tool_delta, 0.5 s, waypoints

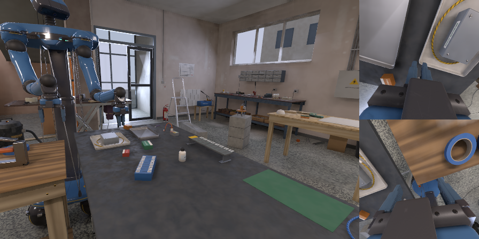R -731 255 1029, 0 100 0, -93 0 -37, 94. L -404 325 1240, 0 100 1, -76 0 -65, 14. Base. Camera 411, 1 22 98, 100 -3 0

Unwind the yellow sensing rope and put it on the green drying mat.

R500500500 L548536517500501480499
